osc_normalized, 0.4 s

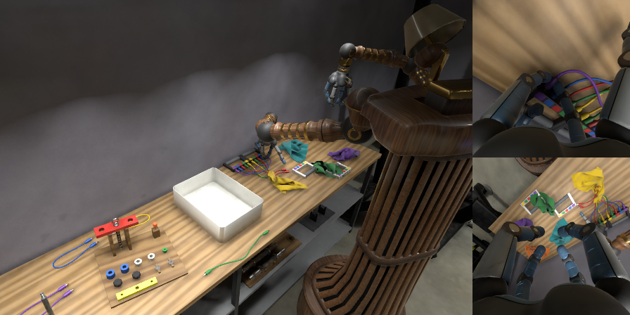R 546 47 486, 0 0 -100, 81 58 0, 44, tips 0 -32 178, 31 0 179, 0 31 178, -32 0 179. L 771 329 21, -1 1 -100, -86 -51 0, 163, tips 0 148 155, 16 3 182, 0 -34 132, -13 5 180. Base. Camera -899 1093 1170, 80 -26 -54, -28 -96 5

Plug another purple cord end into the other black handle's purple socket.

[0.000, 0.000, 0.000, 0.000, 0.000, 0.000, 0.55, 0.000, 0.000, 0.000, 0.000, 0.000, 0.000, 0.000, 0.000, 0.000, 0.000, 0.000, 0.000, 0.012, 0.006, 0.001, 0.002, -0.010, -0.013, -0.67, 0.000, 0.000, 0.000, 0.000, 0.000, 0.000, 0.000, 0.000, 0.000, 0.000, 0.000, 0.000, 0.000, 0.000, 0.000]
